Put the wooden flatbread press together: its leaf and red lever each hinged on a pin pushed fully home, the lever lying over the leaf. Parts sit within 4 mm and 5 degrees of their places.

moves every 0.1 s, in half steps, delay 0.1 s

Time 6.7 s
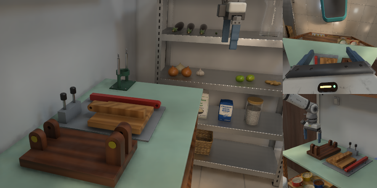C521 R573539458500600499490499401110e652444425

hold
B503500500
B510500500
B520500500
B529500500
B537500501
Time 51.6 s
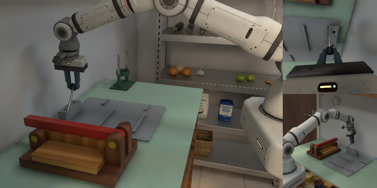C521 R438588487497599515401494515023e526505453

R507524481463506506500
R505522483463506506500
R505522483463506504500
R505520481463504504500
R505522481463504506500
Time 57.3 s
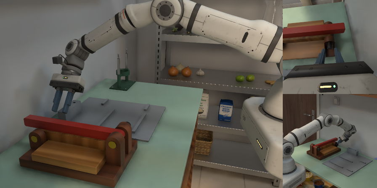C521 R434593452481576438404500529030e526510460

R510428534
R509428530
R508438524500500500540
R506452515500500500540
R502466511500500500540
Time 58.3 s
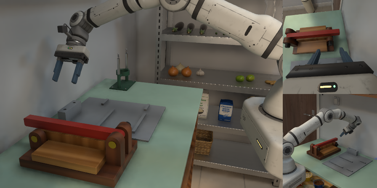C521 R437572461481576438404499529073e531502462

hold
hold
hold
hold
hold
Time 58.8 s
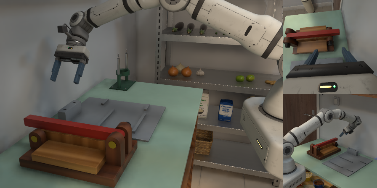C521 R437572461481576438404499529080e531502462

hold
hold
hold
hold
hold
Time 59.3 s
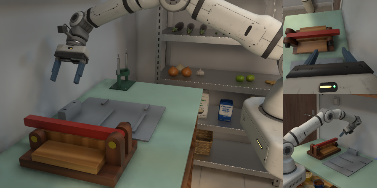C521 R437572461481576438404499529080e531502462

done
